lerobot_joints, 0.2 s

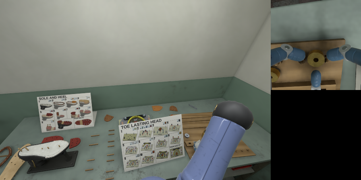R joints 52 42 -1 111 1 27 -105, 320 -341 23, 0 1 -100, 62 78 0, 39, tips 0 -28 132, 24 14 132, -24 14 132. Torso joints 583. Base. Camera 28 136 807, 82 -14 -56, -16 -99 0
{"j1.pos": 52.1, "j2.pos": 42.3, "j3.pos": -0.7, "j4.pos": 111.2, "j5.pos": 1.3, "j6.pos": 26.8, "j7.pos": -105.5, "grip.pos": 28, "thumb_x.pos": 0.0, "thumb_y.pos": -27.6, "thumb_z.pos": 132.1, "index_x.pos": 24.0, "index_y.pos": 13.8, "index_z.pos": 132.4, "middle_x.pos": -24.1, "middle_y.pos": 14.2, "middle_z.pos": 132.1, "t1.pos": 583.3, "forward.pos": 0.0, "left.pos": 0.0, "turn_left.pos": 0.0}

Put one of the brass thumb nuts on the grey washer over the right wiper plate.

{"j1.pos": 52.2, "j2.pos": 43.3, "j3.pos": -0.7, "j4.pos": 111.2, "j5.pos": 1.2, "j6.pos": 25.7, "j7.pos": -105.5, "grip.pos": 28, "thumb_x.pos": 0.0, "thumb_y.pos": -27.7, "thumb_z.pos": 132.1, "index_x.pos": 24.1, "index_y.pos": 13.8, "index_z.pos": 132.3, "middle_x.pos": -24.2, "middle_y.pos": 14.3, "middle_z.pos": 132.0, "t1.pos": 583.3, "forward.pos": 0.0, "left.pos": 0.0, "turn_left.pos": 0.0}
